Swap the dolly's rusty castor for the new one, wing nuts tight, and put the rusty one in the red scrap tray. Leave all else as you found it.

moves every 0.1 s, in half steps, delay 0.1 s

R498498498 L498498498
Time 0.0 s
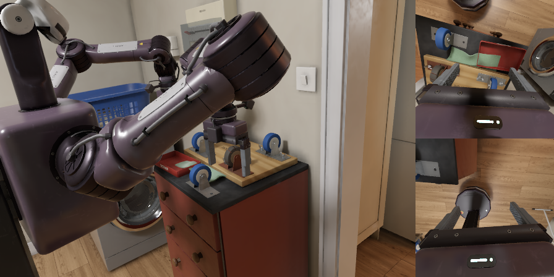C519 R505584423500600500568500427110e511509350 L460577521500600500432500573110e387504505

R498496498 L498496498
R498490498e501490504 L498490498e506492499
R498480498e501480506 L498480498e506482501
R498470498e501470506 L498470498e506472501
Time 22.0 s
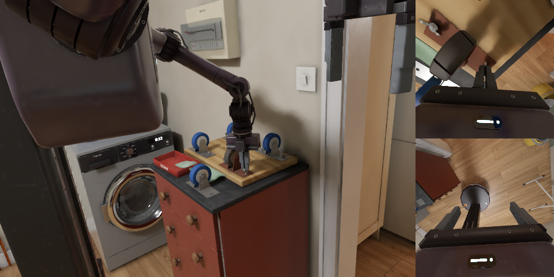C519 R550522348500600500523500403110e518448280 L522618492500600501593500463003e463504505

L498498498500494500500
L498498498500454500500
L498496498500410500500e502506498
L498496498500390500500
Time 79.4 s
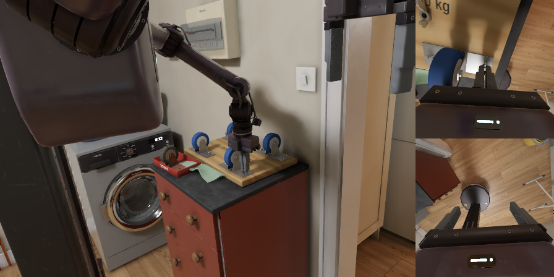C519 R550522348500600500522500403110e518448280 L522618492500600500557500418003e466500505

L496498499500590500500
L496498499500556500500
L496498499500522500500
hold
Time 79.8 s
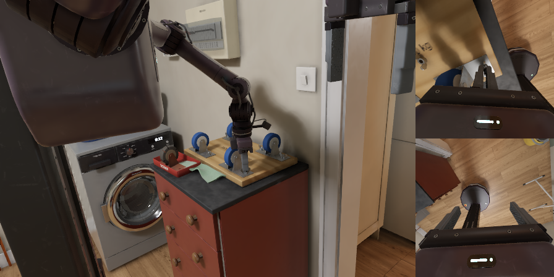C519 R550523348500600500522500403110e518448280 L522618491500600500502500400005e467498505

hold
L498498498502504500536
hold
L498498498500504500500
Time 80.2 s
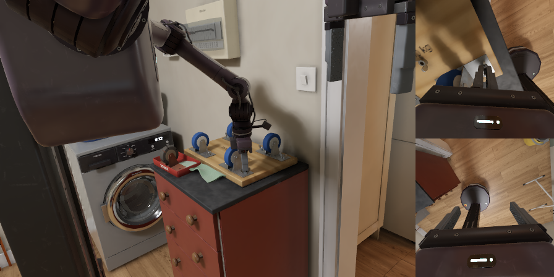C519 R550522348500600500522500403110e518448280 L522618492500600500500500400006e467498505

hold
L498498498
hold
hold
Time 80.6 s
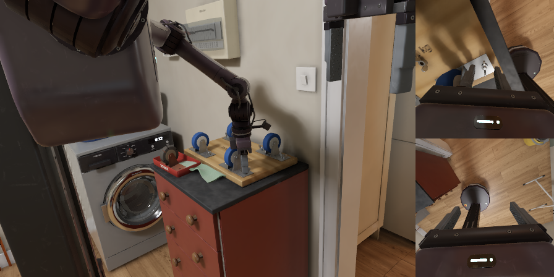C519 R549522348500600500523500403110e518448280 L521618491500600500499500400042e467498505

hold
L500496498
L500478498
L498458498
L498432500
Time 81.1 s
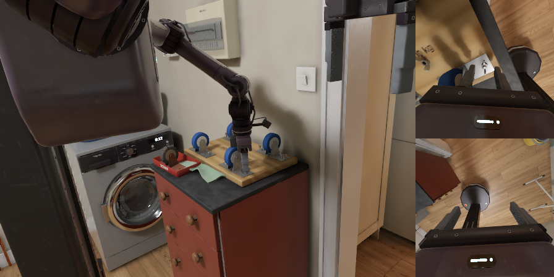C519 R550523348500600500522500403110e518448280 L522615491500600500499500400042e466497505

L497414507
L496420535
L497440565
L497466588
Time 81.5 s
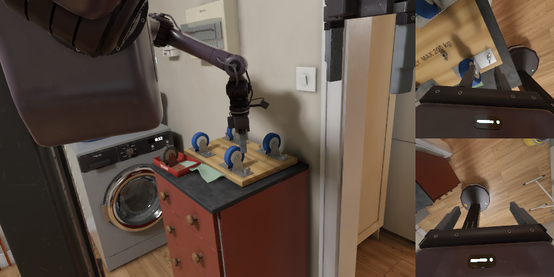C519 R549522347500600500522500403110e518448280 L521599497501600500499500400042e459492508

L499488600e504488501
L497498600e514494500
L499498591
L496498570
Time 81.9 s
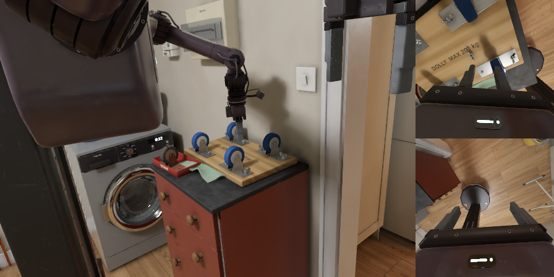C519 R550523348500600500522500403110e518448281 L521596519500600500499500400042e457490508

L497496545
L497496519
hold
L498498498
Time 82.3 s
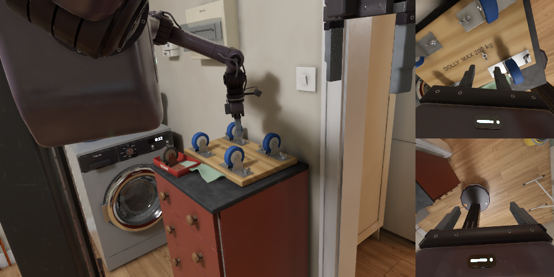C519 R550522348500600500522500403110e518448280 L521596528500600500499500400042e458490508

hold
L498502498500498500488
L497514496500486500500
L499532496500470500500
L500554498500454500500
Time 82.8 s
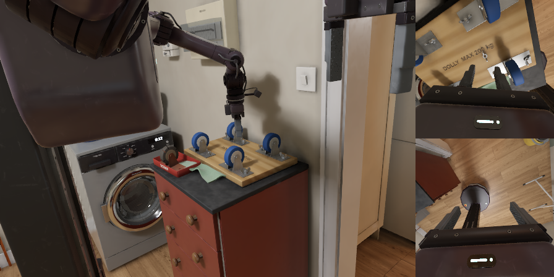C519 R550522348500600500522500403110e518448280 L521598528500600500503500400042e459491507

L500570498502442500500
L500572498502442500500
L500562498502452500500
L497544496500472500500
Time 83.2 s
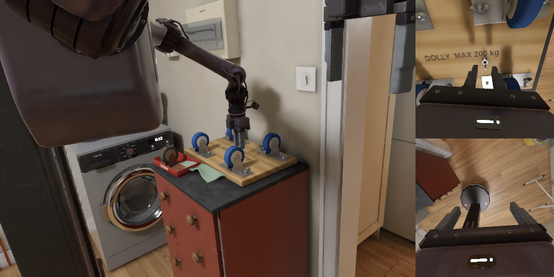C519 R550522348500600500522500403110e518448280 L521612528500600500542500409030e465498506

L497526496500490498500
L498510498
L496502499
hold
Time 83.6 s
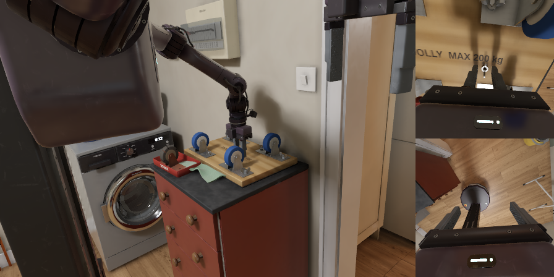C519 R550522348500600500522500403110e518448280 L521620528500600500554500416030e468502504

hold
hold
hold
L499496496
hold
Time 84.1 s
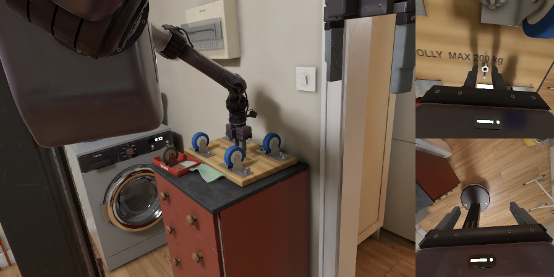C519 R550522348500600500522500403110e518448280 L521620528500600500553500415030e468502504

L500496498
hold
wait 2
L497498496500500500470
hold
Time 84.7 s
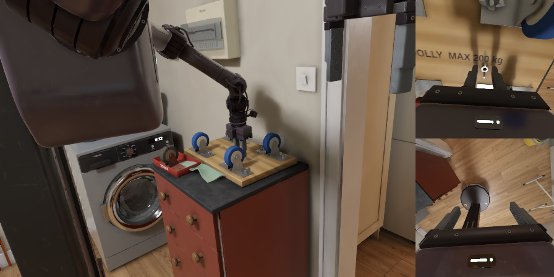C519 R550522348500600500522500403110e518448280 L521620528500600500553500415030e468502504

hold
hold
hold
hold
hold
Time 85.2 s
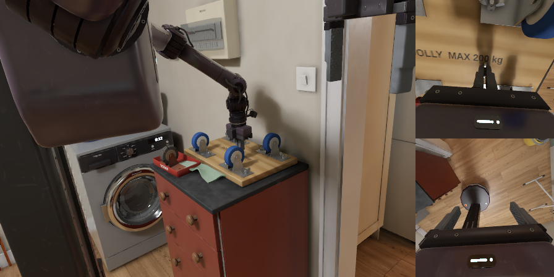C519 R550522348500600500522500403110e518448280 L521620528500600500553500415004e468502504

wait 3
L500480498502496500500
L495462495502488500500
L473458482500470500500
L452464470500454500500
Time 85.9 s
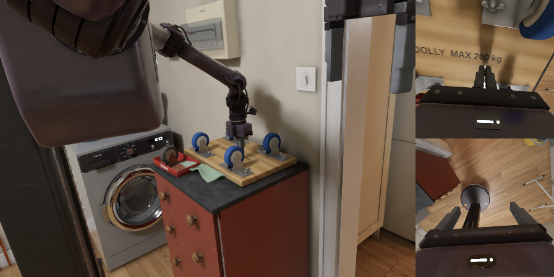C519 R550522348500600500522500403110e518448280 L521617528500600501556500417003e465500505

L436480460500448500500
L434494458498452500500
L452506468498464500500
L472512480500476500500
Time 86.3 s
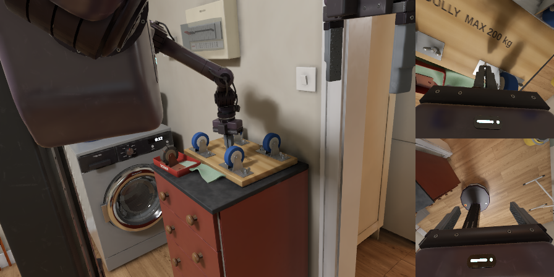C519 R549522348500600500522500403110e518448280 L509611520500600501583500444003e450496508

L490508491500486500500
L497502496
hold
hold
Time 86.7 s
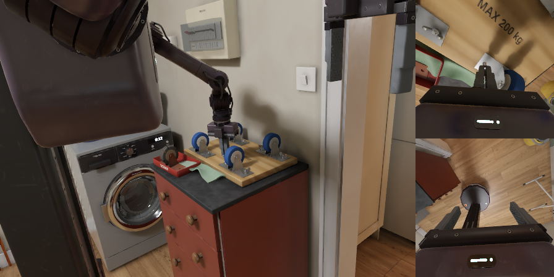C519 R550523348500600500522500403110e518448281 L506613518500600500589500454003e448496508

hold
hold
hold
L498498498
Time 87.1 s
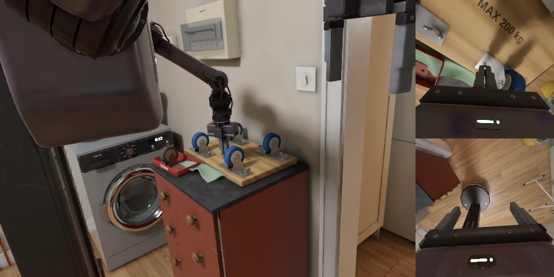C519 R549522348500600500523500403110e518448280 L505613518500600500589500454003e448496508

hold
hold
hold
L497502496
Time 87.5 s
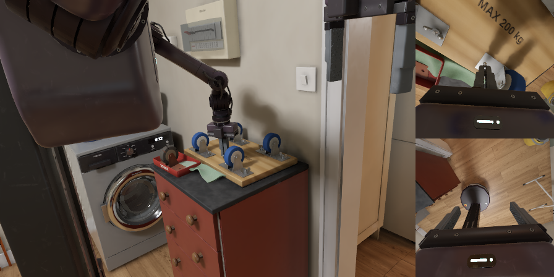C519 R550522348500600500523500403110e518448281 L505613518500600500589500454003e448496508

L500508498500492500500
L500508498500454500500
L500506498502414500500e514502500
L498504498502396500500
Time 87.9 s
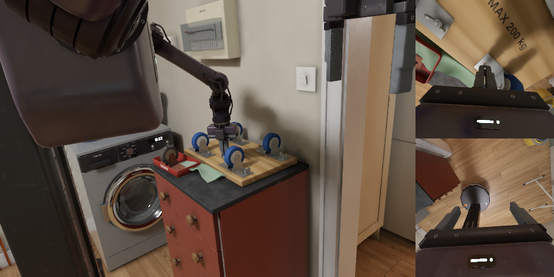C519 R550522348500600500522500403110e518448280 L505615518500600500597500478003e449497508

L497504496500392500500
L497504496500392500500
L497502496500400500500
L497500496500438500500
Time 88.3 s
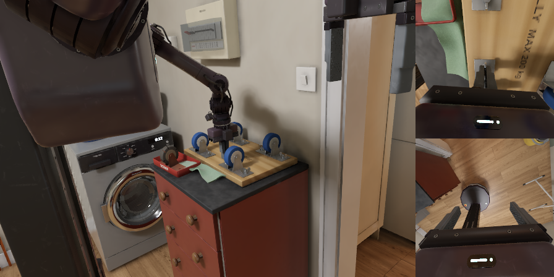C519 R550522348500600500522500403110e518448280 L505616518500600500583500556003e449498508

L498498498500478500500
hold
hold
L499500496
L499504496
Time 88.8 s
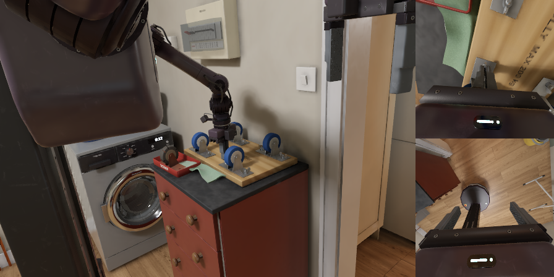C519 R550522348500600500522500403110e518448280 L505617518500600500571500570003e449498508

L498504498
L499504496500508500500
L499502496500550500500
L499502496500594500500
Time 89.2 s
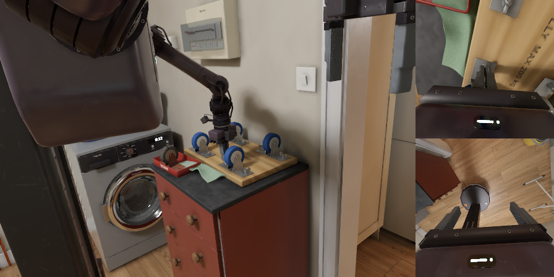C519 R550522348500600500523500403110e518448280 L505618518500600500573500569003e450499508

L499502496500614500500
L499502496500618500500e512494500
L497502494500618500500
L497502494500618500500
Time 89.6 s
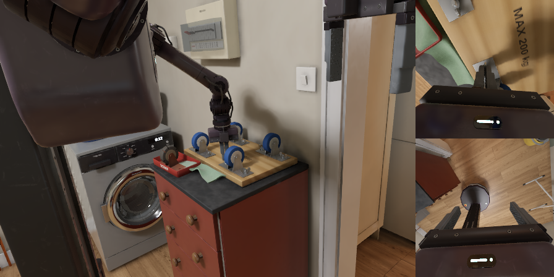C519 R550522348500600500522500403110e518448281 L505618518500600501600500496003e451498508

L497502494500620500500
L497502494500612500500
L497502494500568500500
L497502496500524500500
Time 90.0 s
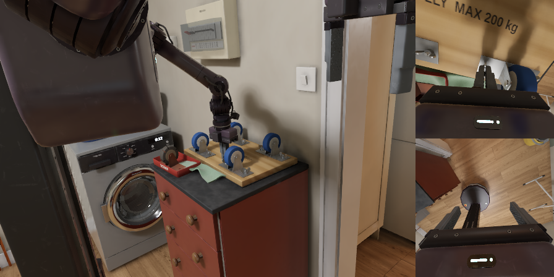C519 R550522348500600500522500403110e518448281 L505618518500600501561500421003e451497508

hold
hold
L497502496500500500539
hold
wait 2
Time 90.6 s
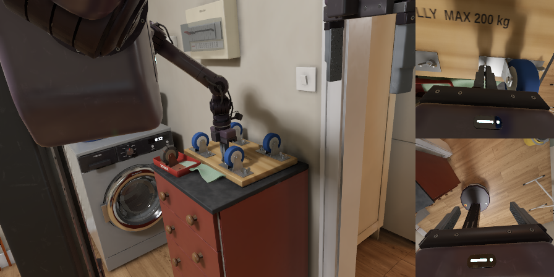C519 R550522348500600500522500403110e518448280 L505618518500600501553500415003e451497508

hold
L495500497
L479498495
L463498496
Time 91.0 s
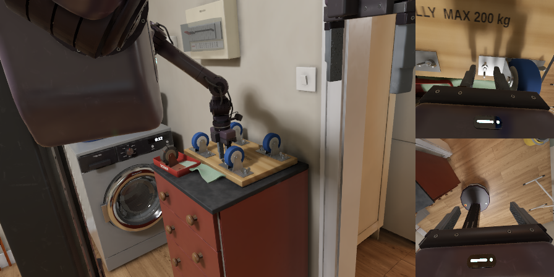C519 R550522348500600500522500403110e518448281 L505618518500600500553500415042e451497508

L458498505
L460498517
L475498531
L493498542500500502500
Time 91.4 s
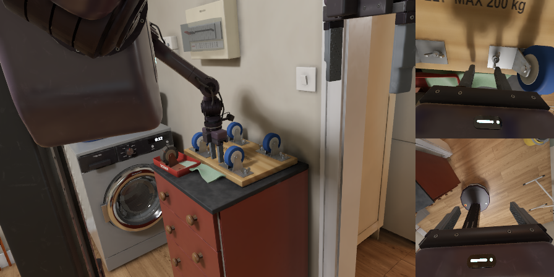C519 R549522348500600500522500403110e518448280 L497618520501600500552500415043e445495508

L521498543
L551498536e558508496
L555498513
L546496486
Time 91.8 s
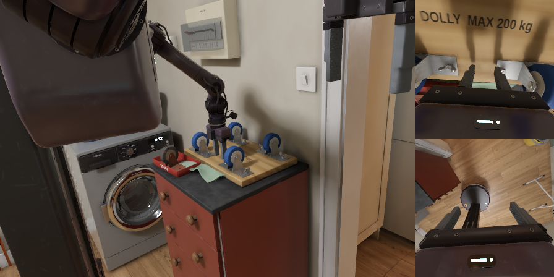C519 R549522348500600500523500403110e518448281 L503618529500600500552500415042e451497508

L524498463
L506496454
L476496451
L448498458
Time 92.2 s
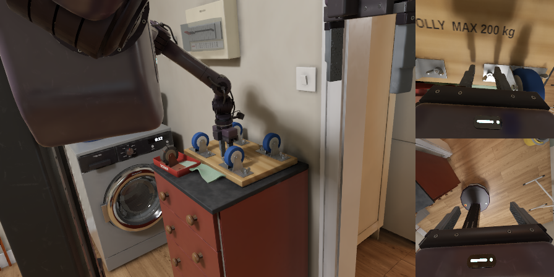C519 R550522348500600500523500403110e518448280 L507618522500600501552501415042e454497508

L442498481
L453498510
L471498531
L491500542
